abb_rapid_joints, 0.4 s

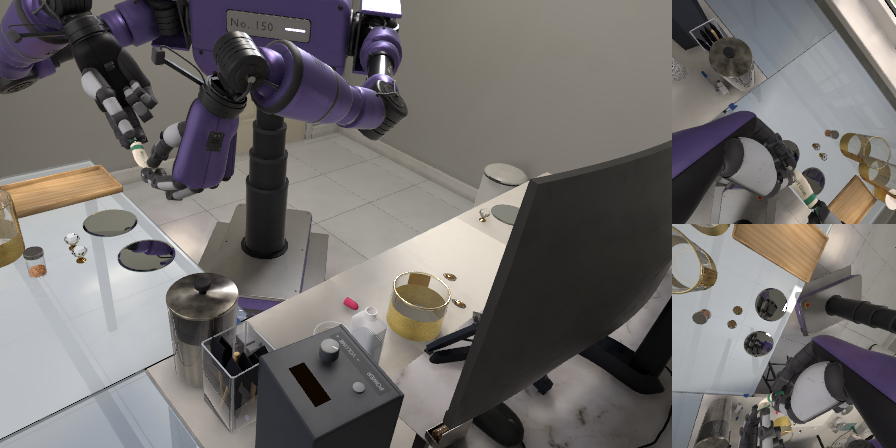R joints 66 48 -38 119 90 -90 -143, 732 -224 314, 69 61 -40, -55 8 -83, 0, tips 27 66 217, 42 93 219, 11 91 219, -17 75 98, -38 73 89. L joints 84 3 -53 60 81 -97 93, 817 -141 281, -51 -69 -51, -54 -20 82, 0, tips 26 -69 217, 42 -93 219, 11 -94 219, -18 -75 98, -39 -73 89. Torso joints 375. Camera 1797 235 806, -85 3 -53, -4 99 11
T_ROB_R: MoveAbsJ [65.9,48.0,-37.5,119.1,89.5,-89.7,-143.5], vmax, fine, tool0;
T_ROB_R: g_MoveTo 0.0;
T_ROB_R: Set_thumb [26.6,66.1,217.2];
T_ROB_R: Set_index [41.8,93.3,219.0];
T_ROB_R: Set_middle [10.9,91.2,218.6];
T_ROB_R: Set_ring [-17.4,75.3,98.1];
T_ROB_R: Set_little [-38.4,73.4,88.7];
T_ROB_L: MoveAbsJ [84.3,2.5,-53.3,59.7,80.8,-96.8,93.3], vmax, fine, tool0;
T_ROB_L: g_MoveTo 0.0;
T_ROB_L: Set_thumb [25.9,-69.4,216.8];
T_ROB_L: Set_index [41.8,-92.9,218.8];
T_ROB_L: Set_middle [10.6,-93.7,218.7];
T_ROB_L: Set_ring [-17.6,-75.2,97.8];
T_ROB_L: Set_little [-38.9,-73.5,88.8];
Set_torso [375.2];

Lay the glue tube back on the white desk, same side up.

T_ROB_R: MoveAbsJ [71.5,47.6,-45.1,125.5,76.2,-95.9,-157.0], vmax, fine, tool0;
T_ROB_R: Set_thumb [27.2,73.2,215.3];
T_ROB_R: Set_index [40.6,88.8,217.4];
T_ROB_R: Set_middle [10.2,88.6,217.3];
T_ROB_R: Set_ring [-17.7,75.8,97.8];
T_ROB_R: Set_little [-37.5,73.4,88.7];
T_ROB_L: Set_thumb [28.2,-93.4,207.9];
T_ROB_L: Set_index [39.3,-83.9,214.9];
T_ROB_L: Set_middle [10.6,-85.1,215.0];
T_ROB_L: Set_ring [-18.3,-75.2,98.1];
T_ROB_L: Set_little [-37.7,-72.8,88.6];
